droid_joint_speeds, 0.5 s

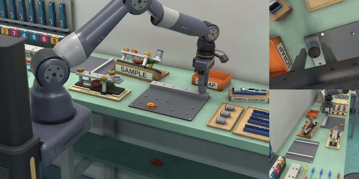R joints 41 60 52 0 68 49, 516 -393 50, 0 0 -100, -100 0 0, 42. Torso joints 561. Base. Camera -1055 -851 782, 82 39 -42, 44 -90 1

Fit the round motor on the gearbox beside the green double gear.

[0.00, 0.00, -0.01, 0.00, 0.01, 0.00, 1.00, 0.000, 0.000, 0.000, 0.000]
